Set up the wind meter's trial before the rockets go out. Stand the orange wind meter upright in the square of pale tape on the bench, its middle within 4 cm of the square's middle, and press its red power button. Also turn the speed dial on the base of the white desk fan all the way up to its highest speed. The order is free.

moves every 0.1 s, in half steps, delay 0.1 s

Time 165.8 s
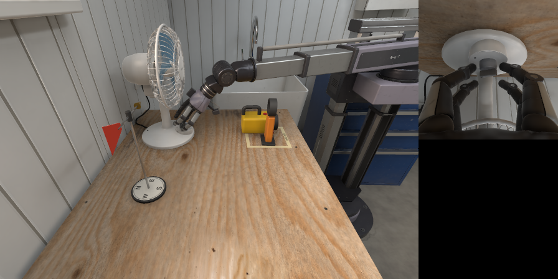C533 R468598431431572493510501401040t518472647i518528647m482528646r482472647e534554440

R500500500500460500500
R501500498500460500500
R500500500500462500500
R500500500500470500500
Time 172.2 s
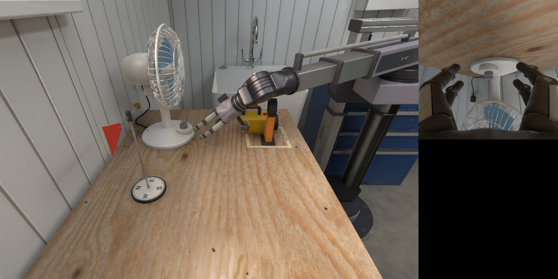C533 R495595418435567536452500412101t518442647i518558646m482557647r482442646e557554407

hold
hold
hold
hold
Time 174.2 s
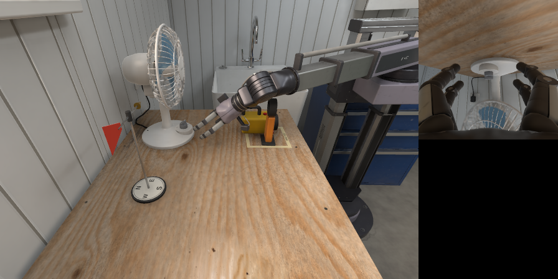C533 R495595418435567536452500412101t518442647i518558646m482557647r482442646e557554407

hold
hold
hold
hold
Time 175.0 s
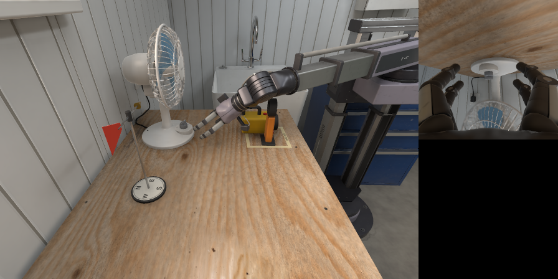C533 R495595418435567536452500412101t518442647i518558646m482557647r482442646e557554407

hold
hold
hold
hold
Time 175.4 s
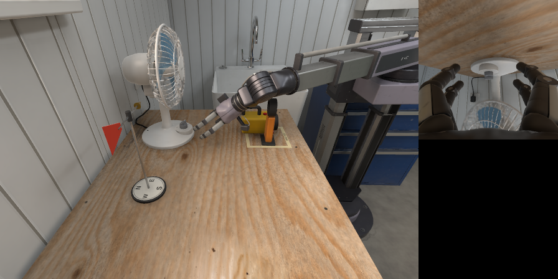C533 R495595418435567536452500412101t518442647i518558646m482557647r482442646e557554407

hold
hold
hold
hold
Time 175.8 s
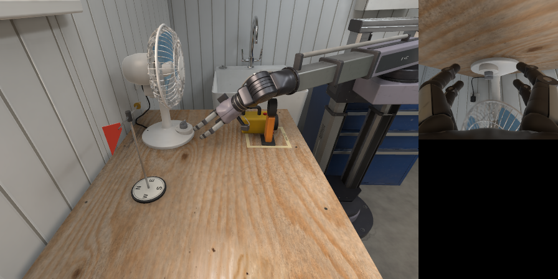C533 R495595418435567536452500412101t518442647i518558646m482557647r482442646e557554407

done
